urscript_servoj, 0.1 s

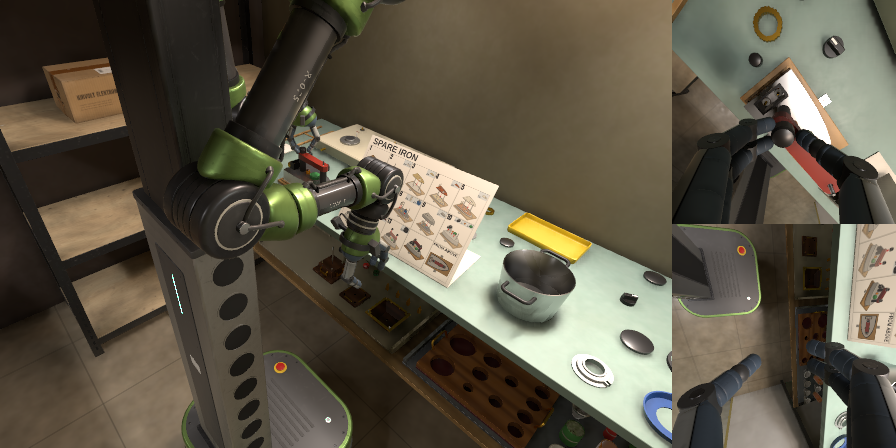R joints -3 -48 130 0 -104 1, 161 -217 164, 31 1 -95, 95 4 31, 49, tips 0 -34 146, 12 32 147, -12 32 147. L joints 32 3 91 38 -83 104, 470 388 146, 0 1 -100, 74 -67 -1, 22, tips 0 21 145, 12 -18 147, -12 -18 147. Torso joints 839. Base. Camera -364 -641 775, 57 58 -59, 73 -68 4
servoj([-0.0519, -0.8415, 2.2744, 0.0034, -1.8180, 0.0130]) # right
rq_move(155) # right
set_thumb([0.000, -0.034, 0.146]) # right
set_index([0.012, 0.032, 0.147]) # right
set_middle([-0.012, 0.032, 0.147]) # right
servoj([0.5625, 0.0466, 1.5829, 0.6665, -1.4435, 1.8132]) # left
rq_move(210) # left
set_thumb([0.000, 0.021, 0.145]) # left
set_index([0.012, -0.018, 0.147]) # left
set_middle([-0.012, -0.018, 0.147]) # left
set_torso([0.839])
set_base([0.000, 0.000, 0.0000])

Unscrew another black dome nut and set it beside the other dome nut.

set_index([0.012, 0.033, 0.147]) # right
set_middle([-0.012, 0.033, 0.147]) # right
servoj([0.5643, 0.1633, 1.4394, 0.6778, -1.8106, 1.3312]) # left
set_index([0.012, -0.019, 0.147]) # left
set_middle([-0.012, -0.020, 0.147]) # left
